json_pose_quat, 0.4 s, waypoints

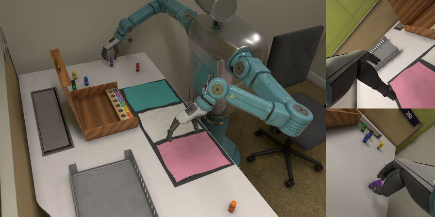R 481 -504 55, 0 1 -100, 100 -8 0, 27, tips 16 27 124, 21 68 125, 4 70 125. L 447 350 201, 0 0 -100, -100 0 0, 96, tips 15 12 123, 21 -106 124, 4 -106 125. Base. Camera 865 978 955, -35 -68 -65, -91 42 5
{"right": {"position": [0.481, -0.504, 0.055], "rotation": [0.002, -0.734, -0.679, -0.002], "gripper": 0.027, "thumb": [0.016, 0.027, 0.124], "index": [0.021, 0.068, 0.125], "middle": [0.004, 0.070, 0.125]}, "left": {"position": [0.447, 0.350, 0.201], "rotation": [0.000, -0.707, 0.708, 0.000], "gripper": 0.096, "thumb": [0.015, 0.012, 0.123], "index": [0.021, -0.106, 0.124], "middle": [0.004, -0.106, 0.125]}, "base": [0.000, 0.000, 0.000]}

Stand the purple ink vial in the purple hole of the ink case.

{"right": {"position": [0.481, -0.504, 0.051], "rotation": [-0.001, -0.735, -0.679, 0.001], "gripper": 0.032, "thumb": [0.015, 0.024, 0.124], "index": [0.021, 0.070, 0.125], "middle": [0.004, 0.071, 0.125]}, "left": {"position": [0.448, 0.350, 0.200], "rotation": [0.000, -0.707, 0.707, 0.000]}}
